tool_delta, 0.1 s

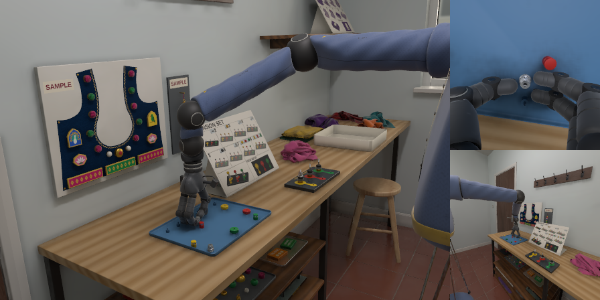R -116 572 1221, 0 100 0, -46 0 -89, 21, tips 0 -23 159, 15 22 160, -15 21 160. Camera 581, -1 26 96, 100 4 0

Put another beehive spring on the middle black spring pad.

R499499497500500500500t500500500i500500500m500500500
